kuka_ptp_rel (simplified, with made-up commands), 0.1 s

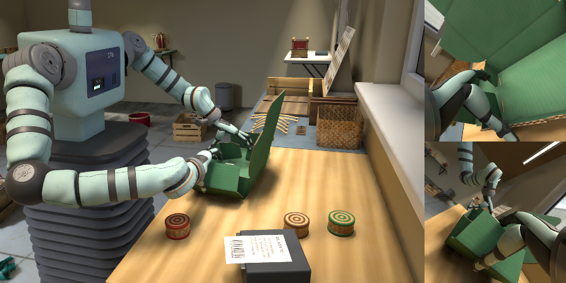R joints 28 47 -28 93 140 -59 -63, 469 -134 878, 13 63 -77, 16 75 64, 81, tips 13 -9 104, 18 88 105, 4 90 106. L joints 46 28 -50 112 57 -128 122, 473 83 854, 1 1 -100, -97 -26 -1, 81, tips 11 28 91, 18 -104 94, 3 -107 93. Torso joints 246. Base. Camera 702 -930 1279, -25 90 -35, 96 26 -2

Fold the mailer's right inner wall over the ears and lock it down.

L: SET_thumb({thumb_x -0.2, thumb_y 1.6, thumb_z -0.6})
